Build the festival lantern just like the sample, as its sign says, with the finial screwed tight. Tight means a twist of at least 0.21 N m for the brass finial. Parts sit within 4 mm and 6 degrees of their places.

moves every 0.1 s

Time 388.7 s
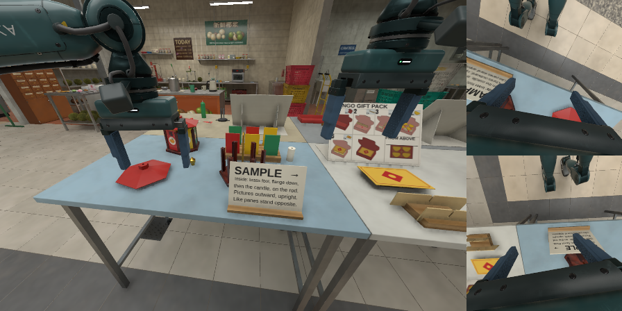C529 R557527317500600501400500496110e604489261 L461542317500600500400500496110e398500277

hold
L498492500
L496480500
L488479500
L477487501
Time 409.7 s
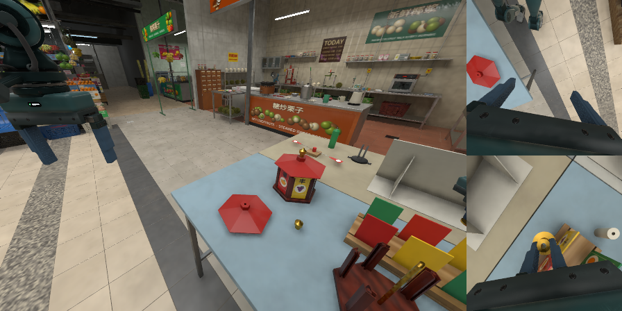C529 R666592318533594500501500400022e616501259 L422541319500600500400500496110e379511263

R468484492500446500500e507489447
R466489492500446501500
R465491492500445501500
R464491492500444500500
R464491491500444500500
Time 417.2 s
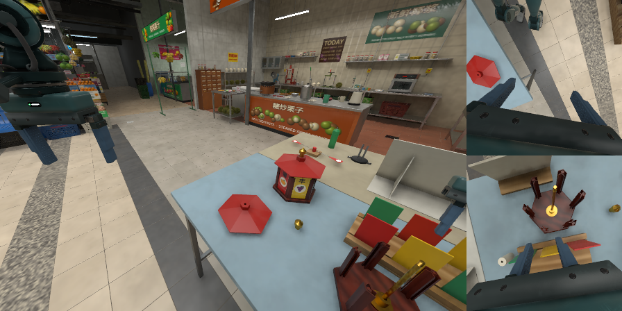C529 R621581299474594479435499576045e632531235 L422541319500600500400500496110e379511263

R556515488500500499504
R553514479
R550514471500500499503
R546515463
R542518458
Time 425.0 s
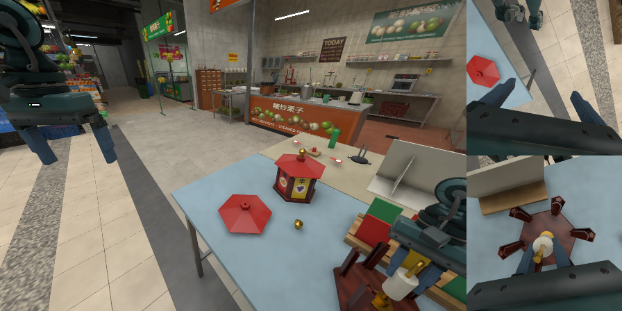C529 R591604290475594478435500576031e631525237 L422541319500600500400500496110e379511263

R500523500
R500514500
R500507500
hold
hold
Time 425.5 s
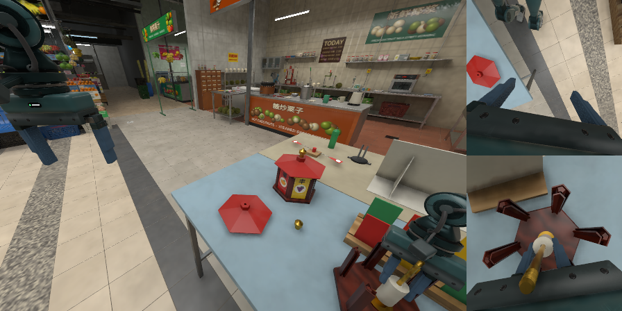C529 R592610291475595479435500576031e632529239 L422541319500600500400500496110e379512263

hold
R500503500500500500511
hold
hold
hold
hold
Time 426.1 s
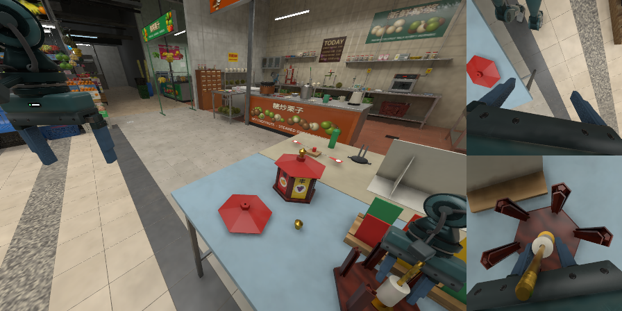C529 R591611290475594479435500576042e632529239 L422541319500600500400500496110e379511263

hold
hold
R500484500
R500467500
R500451500e493473488
R500443500e492473486
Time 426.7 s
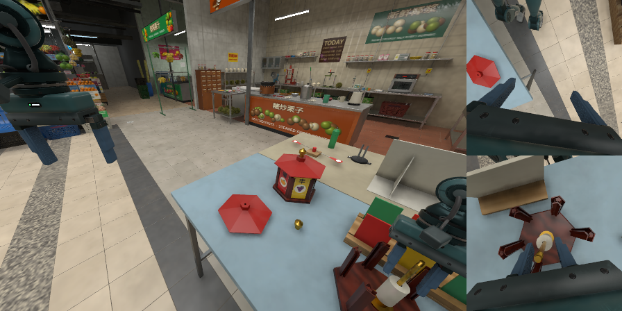C529 R592598290475595479435500576042e630521235 L422541319500600500400500496110e379511263

R502443500500502500500e492478486
R507450502500505500497e493482486
R518468505501512498500
R531487509502521496496
R546502514503530495500
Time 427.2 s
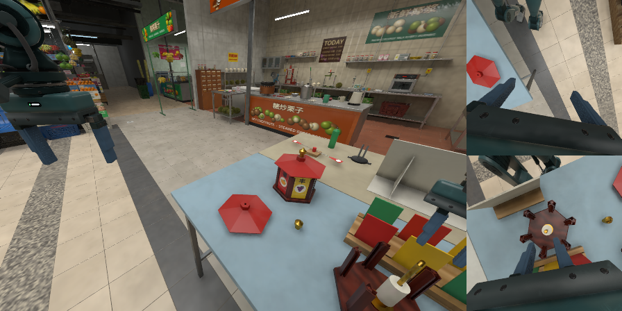C529 R599577293475596486450500587036e626511227 L422541319500600500400500496110e379511263

R557511517503537493497
R562515517501540491500e496491501
R563516516500540491496e498494508
R564516516499540491500e500498514
R564516516498541491497
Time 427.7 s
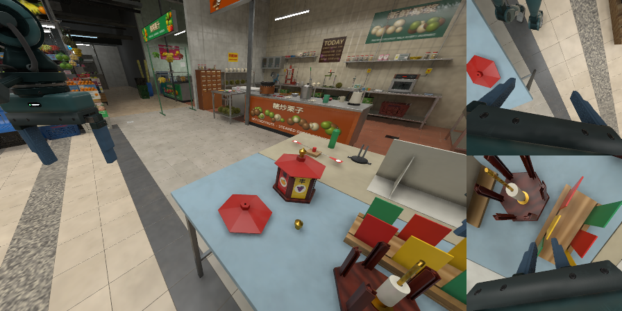C529 R632584301486599502521501598029e625508229 L422541319500600500400500496110e379511263

R563516515497540491500
R560515513496538492500
R548513510497531494500
R533510507497522496500
R518506504498512497500
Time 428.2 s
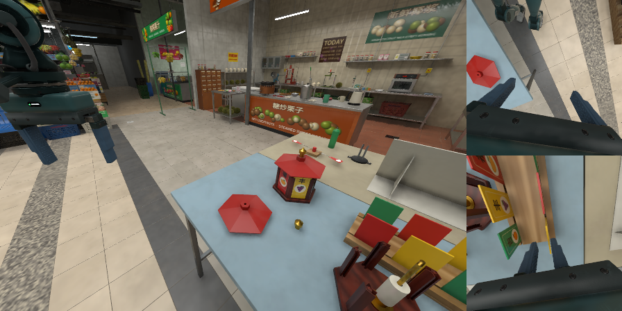C529 R659590306498600501572501570026e627515242 L422540319500600500400500496110e379511263

hold
hold
hold
hold
R500512499501499500492
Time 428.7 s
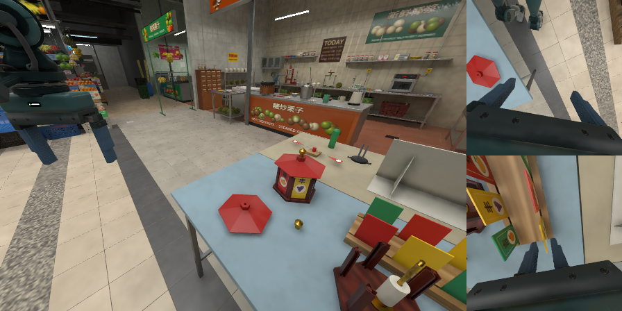C529 R662591307500600500576500565026e628516243 L422540319500600500400500496110e379511263

R500523498501499501489
R500526498
R500523499
R500513500
hold
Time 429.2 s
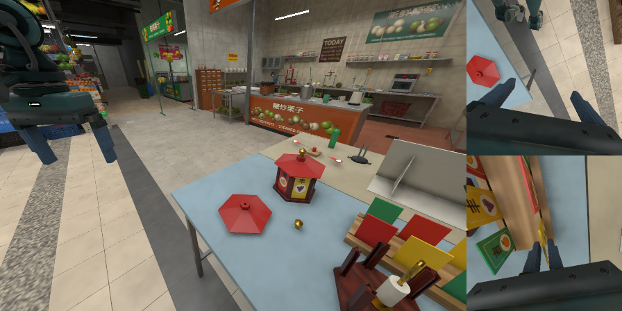C529 R662603306499600500576500565015e629521244 L422540319500600500400500496110e379511263

hold
R500500500500500499485
hold
hold
hold
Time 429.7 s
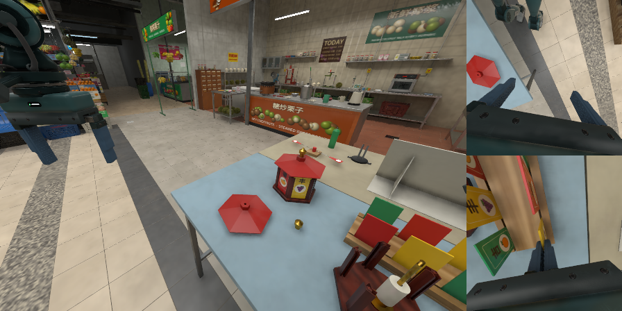C529 R662603306500600500576500565003e629521244 L422540319500600500400500496110e379511263

hold
hold
R500484500
R499466500
R499450500
R498442500
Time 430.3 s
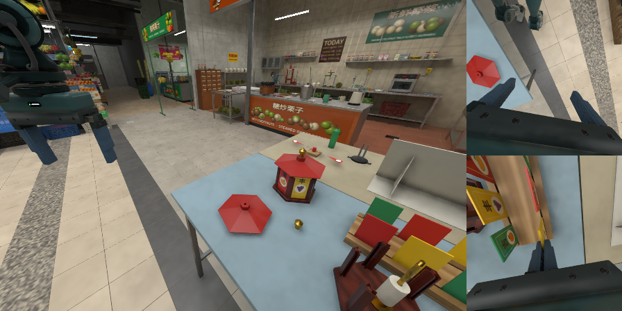C529 R662590306500600501576499565003e627515242 L422540319500600500400500496110e379511263

R495441500500498501500
R490446500500495501500
R475461501499490500500
R459477502499484500500
R447488501500478500500
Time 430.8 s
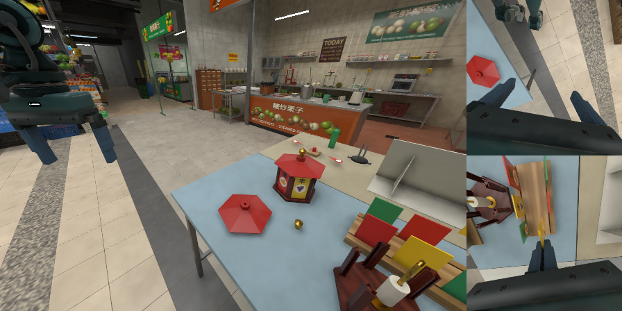C529 R651565307500600500565500576003e622504238 L422541319500600500400500496110e379511263

R440494501500475500500e492486487
R436497502500474500500e492488492
R435499502499474501500e494492497
R435502502500474501500
R436504502500475501500
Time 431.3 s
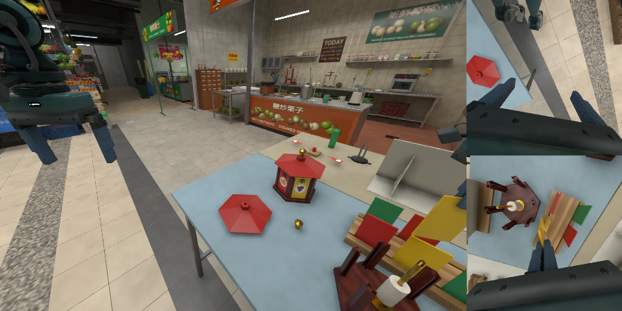C529 R617563308501600500522500598003e618498234 L422541319500600500400500496110e379511263

R437506502500475501500
R439508503500476501500
R451512502500481501500
R468513501500487501500e496496515
R484509501500493501500
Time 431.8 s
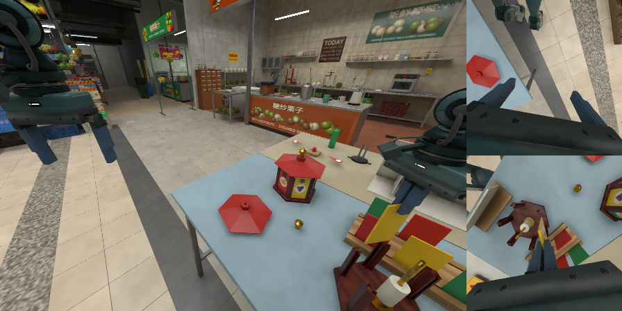C529 R589568309501600500484500599003e616496242 L422541319500600500400500496110e379511263

R494504501
hold
hold
hold
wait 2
R502505498
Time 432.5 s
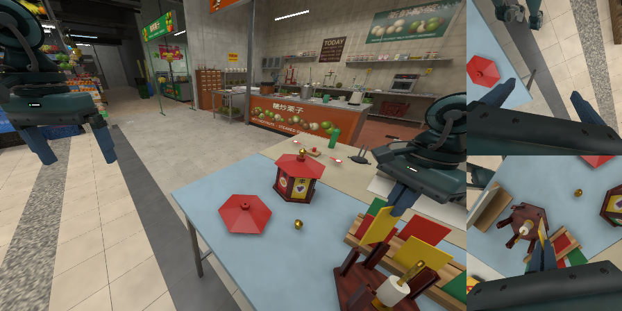C529 R588569310500600500482500598003e616496243 L422541319500600500400500496110e379511263

R504511497501499501500
R503512497
R501512498
R500520500
R501530500
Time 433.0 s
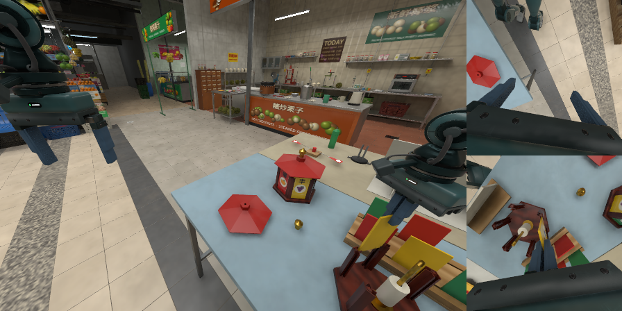C529 R589575309499600501481499598003e619499243 L422541319500600500400500496110e379512263

R501539500
R501544500
R500541500
R500534500
R500524500
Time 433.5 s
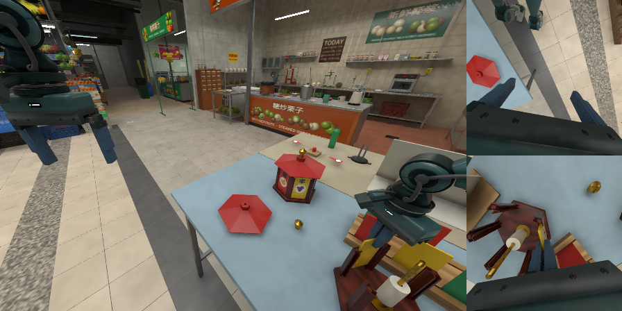C529 R589598309499600501481499598003e621505251 L422541319500600500400500496110e379511263

R500514499e498501508
R500506499e497498504
Re499501502
hold
hold
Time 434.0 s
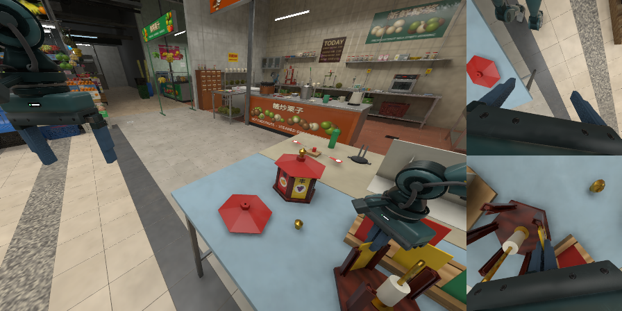C529 R589600309499600501481499598003e621505253 L422541319500600500400500496110e379511263

hold
R501506499500500500513
hold
hold
hold
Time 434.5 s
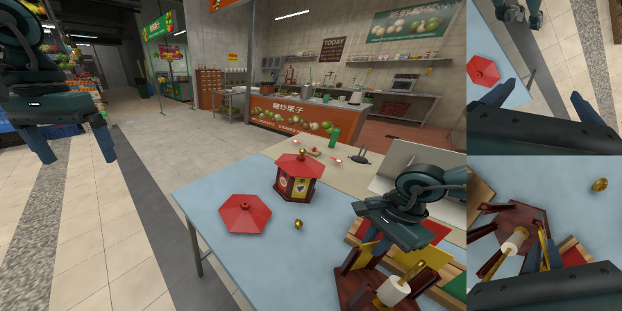C529 R589602308499600501481499598016e621506253 L422540319500600500400500496110e379511263

hold
hold
hold
R501486501500501500500
R503473501500502500500
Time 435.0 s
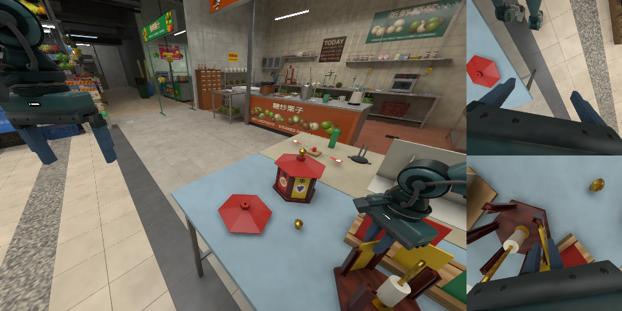C529 R589598309499600501482499598016e621505252 L422540319500600500400500496110e379511263

R509471503500505500500
R518475505499510500503
R533484510499517500500
R545493514500524499500
R552500515500527499500
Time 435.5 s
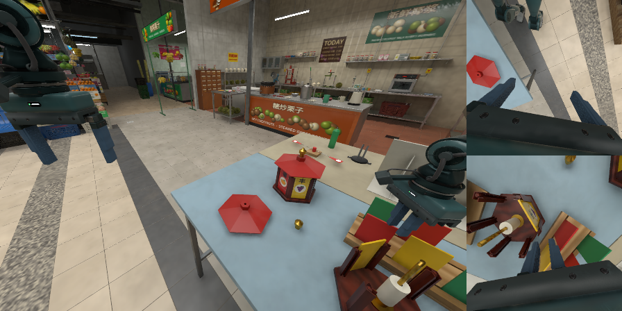C529 R606588313500600501513499599019e621504246 L422540319500600500400500496110e379511263

R554502516499528500503e502504506
R555503517499529500500
R555503517500530499500
R554504516500529499500
R550504515500526500500
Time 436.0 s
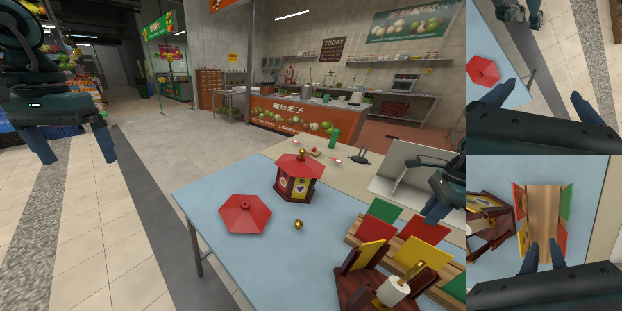C529 R633590321500600500558500581022e623508252 L422541319500600500400500496110e379511263

R540505512500521500500
R528505509500515499503
R514503505500508499500
hold
hold
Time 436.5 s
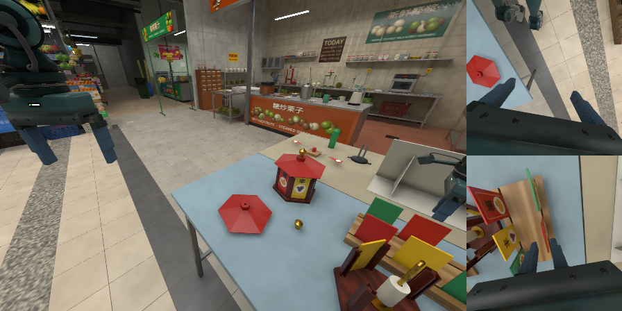C529 R646592325500600499576501565025e623513258 L422541319500600500400500496110e379511263

R500500500
hold
hold
R501512500501500500493
R502523500501500500490
R502527500
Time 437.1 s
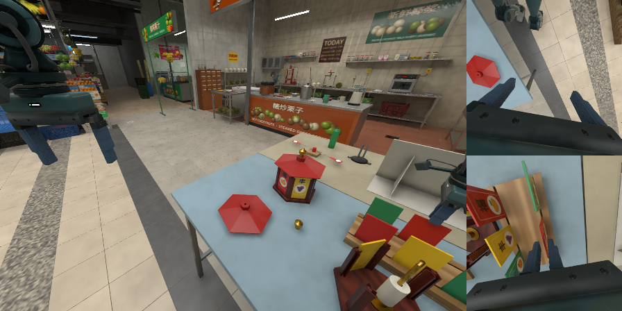C529 R647598325500600500576500565015e624515258 L422541319500600500400500496110e379511263

R501521501
R500512500
hold
hold
R500500500500500500485
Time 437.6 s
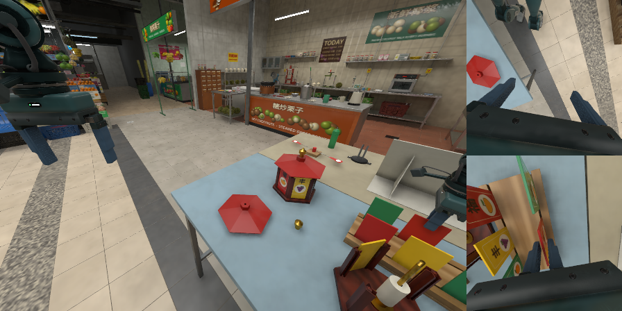C529 R647603325500600500576500565015e624517259 L422541319500600500400500496110e379511263

hold
hold
hold
hold
hold
R500486500
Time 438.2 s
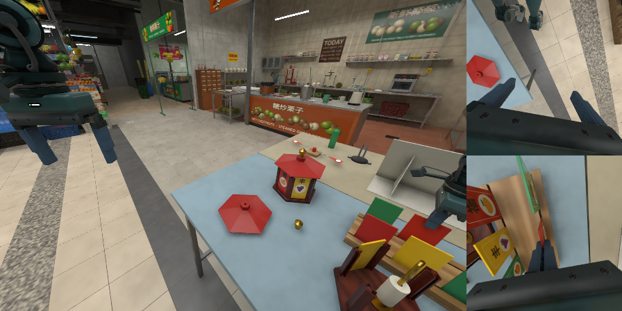C529 R647602324500600500576500565003e624517259 L422541319500600500400500496110e379511263

R500470500
R500455500
R499448500
R497445499
R494448496
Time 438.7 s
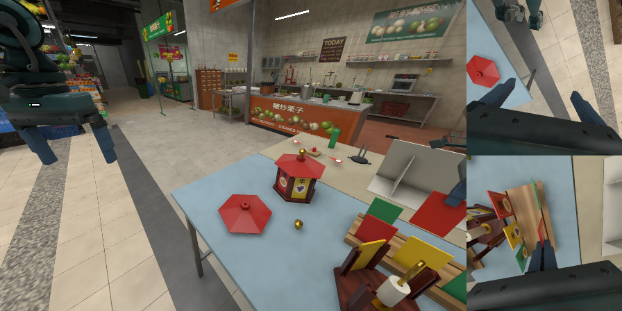C529 R646576324500600501576500565003e622508255 L422541319500600500400500496110e379511263

R483461490
R471473485e492479479
R461483479e491478473
R453487474499500500500
R450490471
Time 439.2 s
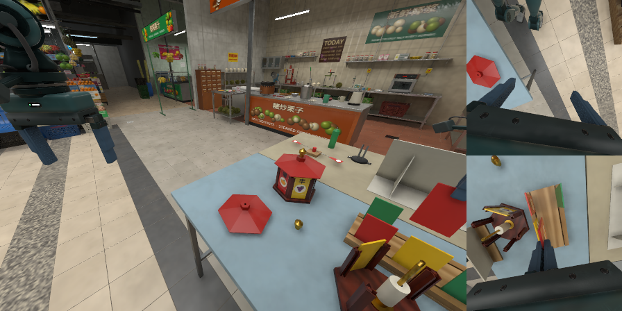C529 R626564314501600500576499565003e617497242 L422541319500600500400500496110e379511263

R450493472
R455499475
R463506479e500501483
R476514487e506508492
R487519494e506507499
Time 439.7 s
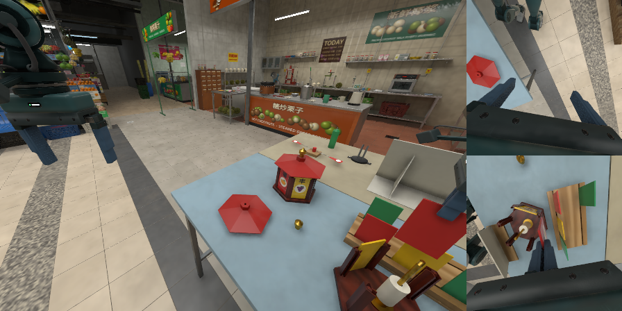C529 R607566304500600500576500565003e615494231 L422541319500600500400500496110e379511263

R495514498499501500500e503503502
Re501501502
R500500500500500500500
hold
hold
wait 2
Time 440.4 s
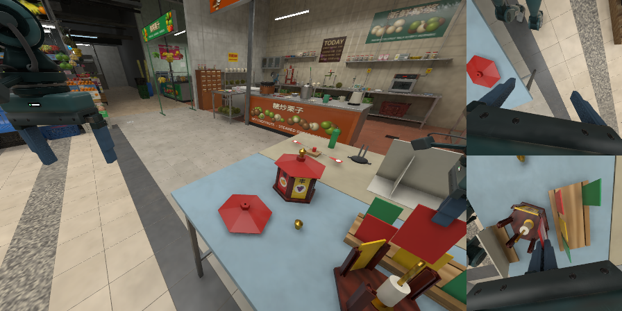C529 R606569303500600500576500565003e616495231 L422541319500600500400500496110e379511263

R501506498
R501512496501500500500
R500513497
R500512499
R500520500
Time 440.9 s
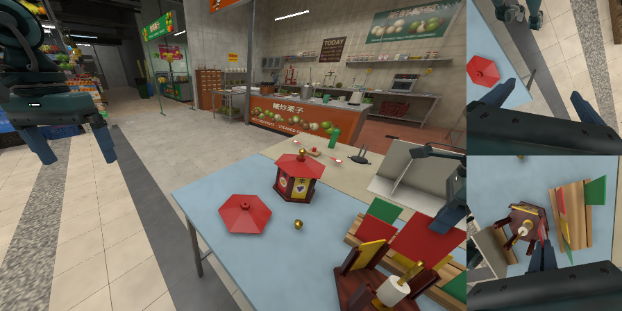C529 R607574302500600501576500565003e617496231 L422541319500600500400500496110e379511263

R501530500
R501539500
R501544500
R500541500e506511517
R501533500e505509515
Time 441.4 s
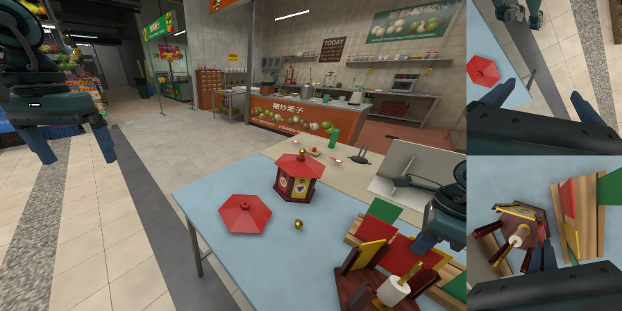C529 R606594302499600501576500565003e621502238 L422541319500600500400500496110e379511263

R501522500
R501514500
R500507500
hold
hold
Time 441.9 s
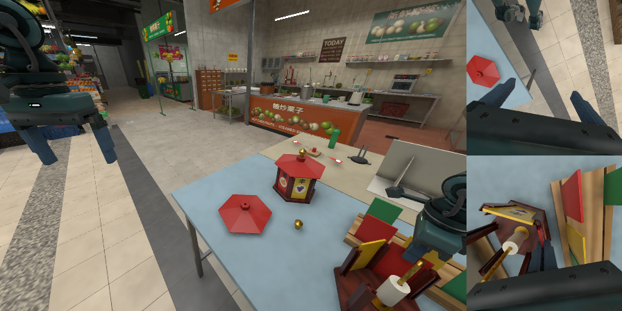C529 R607601302500600501576500565003e623505241 L422541319500600500400500496110e379512263

R501504500499500500513
hold
R500503500
hold
hold
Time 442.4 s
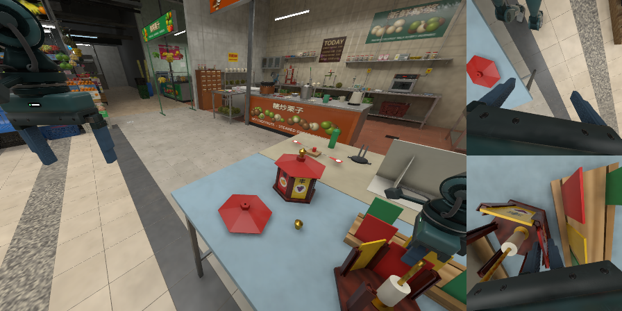C529 R607602302500600500576500565016e623505242 L422541319500600500400500496110e379511263

hold
hold
R501486501
R502473503
R505471509
R509476517500500500503
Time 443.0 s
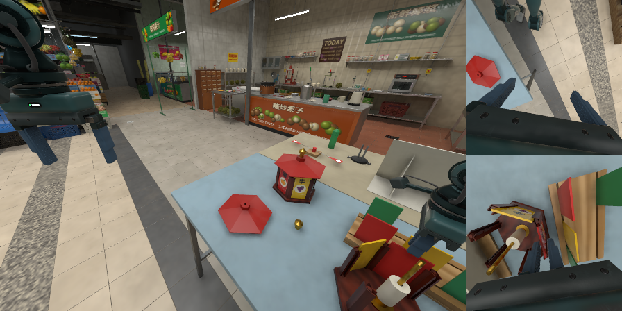C529 R608593304500600500576500565016e622503239 L422541319500600500400500496110e379511263

R517486531
R524496543
R527502548e501515540
R528503550500500500504e495512543
R528504550e490511546
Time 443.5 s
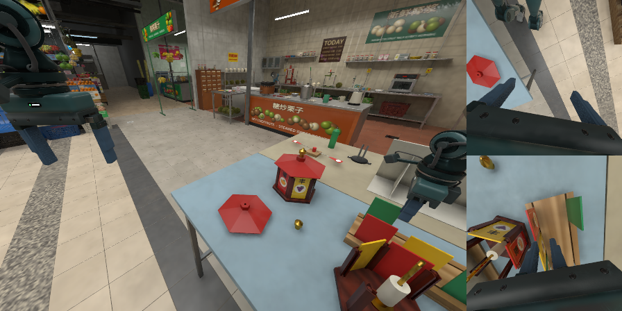C529 R619590323500600499576501565023e622509256 L422541319500600500400500496110e379512263

R526505548501499500500
R521505538
R515505527
R508503515
hold
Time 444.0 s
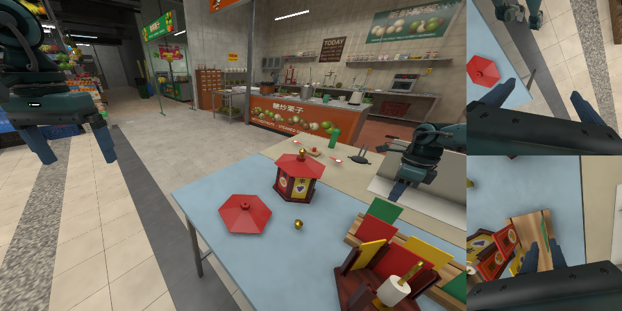C529 R631592343500600499576501565023e616515274 L422541319500600500400500496110e379511263

hold
hold
hold
R501512499500500500495
R501523498500500500492
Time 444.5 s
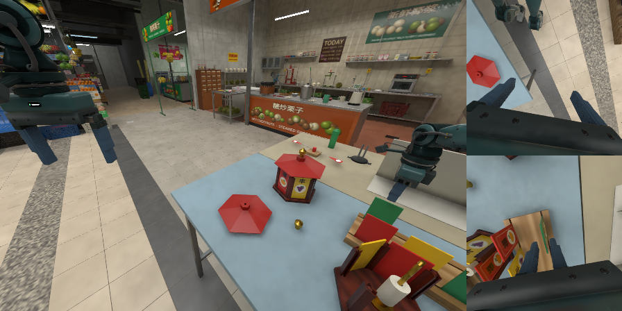C529 R631594343500600500576500565023e617515274 L422541319500600500400500496110e379511263

R501526499
R501522500
R500512500
hold
R500500500
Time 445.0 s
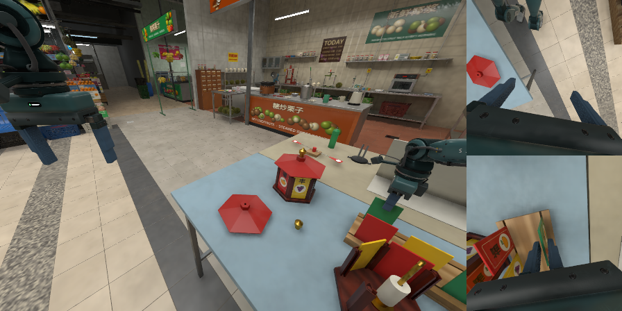C529 R631603343500600500576500565015e617519275 L422541319500600500400500496110e379511263

R500500500500500500485
hold
hold
hold
hold
hold
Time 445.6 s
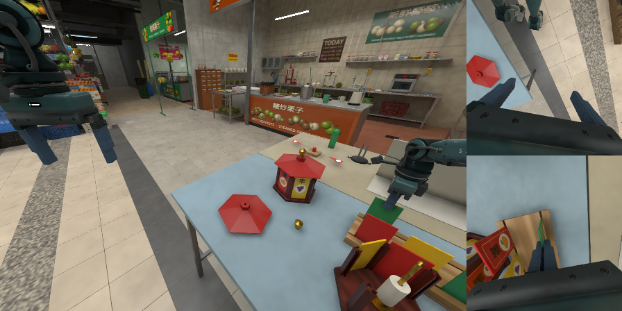C529 R631603343500600500576500565003e617519275 L422541319500600500400500496110e379511263

R500486500
R498470499500498500500
R493455495500493500500
R487449489500486500500
R480448482500479500500
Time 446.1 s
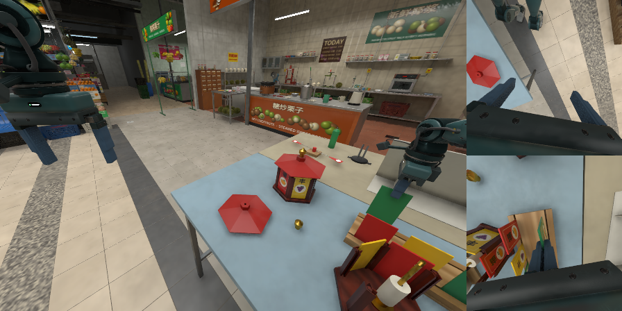C529 R628585341500600500568500573003e617511269 L422541319500600500400500496110e379511263

R475450477500473500500
R470456474499468500500
R466462471499464500500
R461474467499458500500
R457486463499453500500
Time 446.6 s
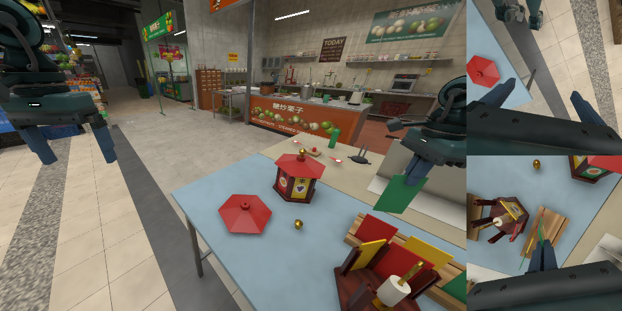C529 R611563327501600501512499599003e621505252 L422541319500600500400500496110e379511263

R454494461499451501500
R453497460499450501500
R453499460499450500500
R454501461499451500500
R459505466499456501500
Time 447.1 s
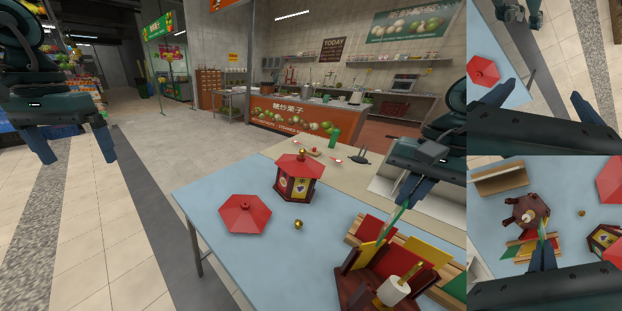C529 R586562306501600501428500569003e625511243 L422541319500600500400500496110e379511263

R465509471499462501500
R476516480499474501500
R487520489499486501500
R495514496
hold
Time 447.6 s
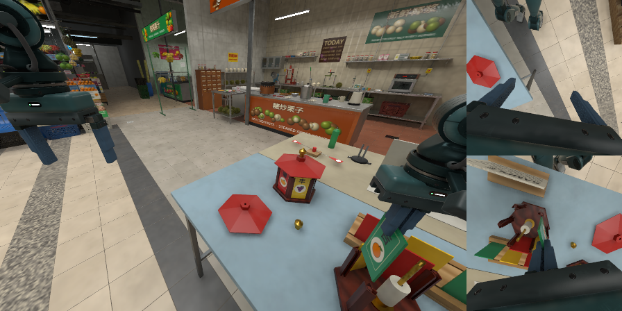C529 R575568297500600500406500535003e627514243 L422541319500600500400500496110e379511263

R499501499500500500500
hold
R500500500
hold
hold
R500505501500499500500
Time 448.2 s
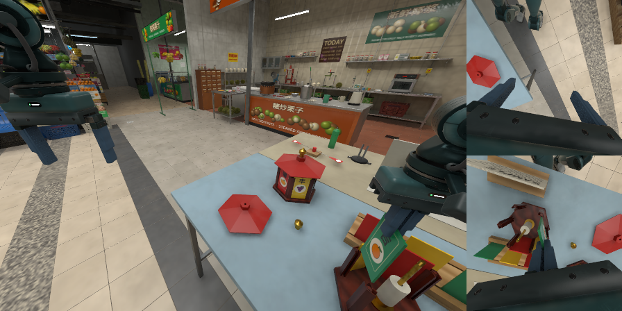C529 R574569297500600500406500535003e627514243 L422541319500600500400500496110e379511263

R501511502500498500500
R501512502
R500513501
R500521500
R501531500
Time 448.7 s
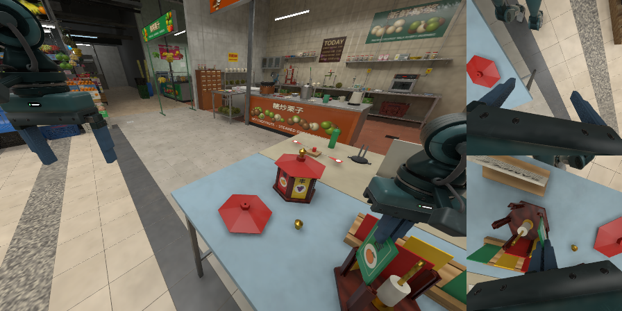C529 R575577298500600500406500533003e628517245 L422541319500600500400500496110e379511263

R501540500
R501543500
R501539500
R501531500
R501522500
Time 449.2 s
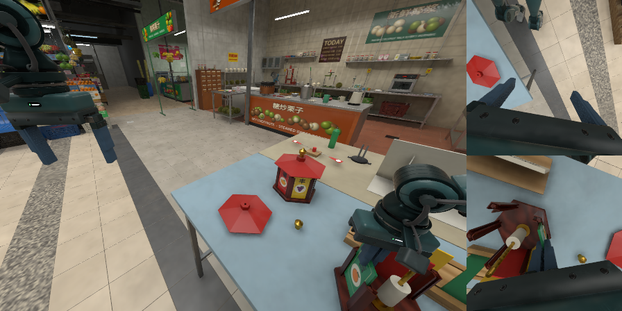C529 R575597297499600500406499533003e629522249 L422541319500600500400500496110e379511263

R501513500
R501506500
hold
hold
R501502500500500500513
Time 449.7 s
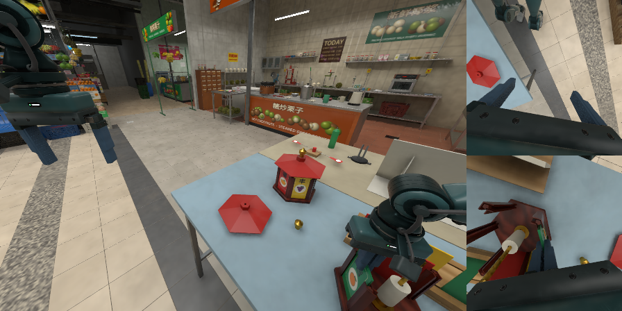C529 R575601297499600500406499533003e629523251 L422541319500600500400500496110e379511263

hold
R500501500
hold
hold
hold
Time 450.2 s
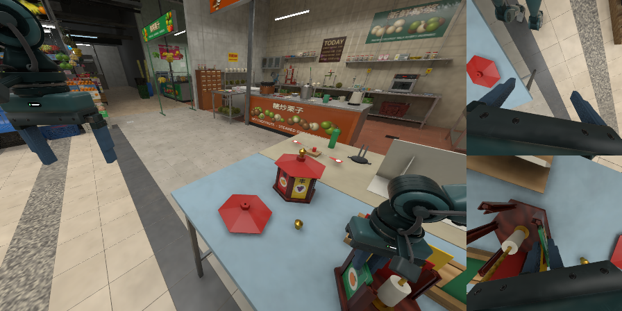C529 R575601297499600500406499533016e629523251 L422541319500600500400500496110e379511263

hold
R501486501500501500500
R504473503500503500500
R513471510500510500500
R523478516499519500503
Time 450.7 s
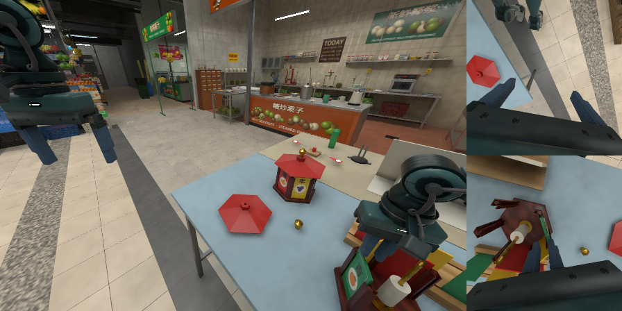C529 R579591301499600500410499543016e630523247 L422541319500600500400500496110e379511263

R537487522499530500500
R549494526500540500500
R555498521500546499500
R558500514500550499500e503506485
R557502504500550499500e497482482
